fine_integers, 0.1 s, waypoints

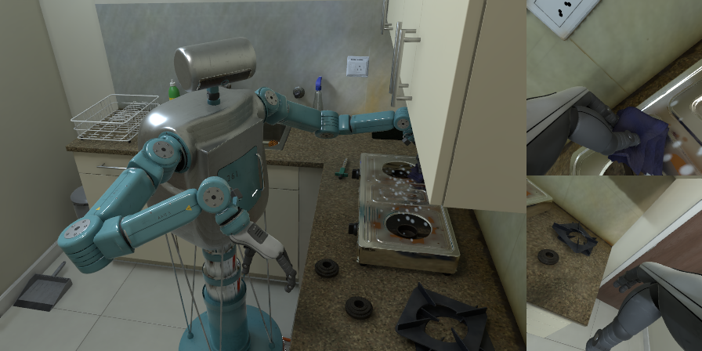R 439 -320 1123, 0 0 -100, 99 14 0, 92, tips 15 -7 124, 21 101 125, 4 100 125. L 547 600 982, 1 1 -100, -88 -48 -1, 13, tips 32 -24 125, 22 -55 127, 5 -47 125. Base. Camera 831 -869 1762, -50 71 -50, 83 56 -4
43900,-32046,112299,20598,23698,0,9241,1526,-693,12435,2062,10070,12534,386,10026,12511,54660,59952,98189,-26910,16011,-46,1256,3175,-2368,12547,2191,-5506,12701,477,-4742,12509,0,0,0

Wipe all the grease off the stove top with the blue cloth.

44024,-31871,112276,20698,23714,-58,9268,1532,-725,12459,2053,9989,12520,381,10005,12512,57201,54426,98189,-26928,16197,-42,92,2089,-6683,10917,1781,-2643,11309,501,-3707,11901,-16,8,0
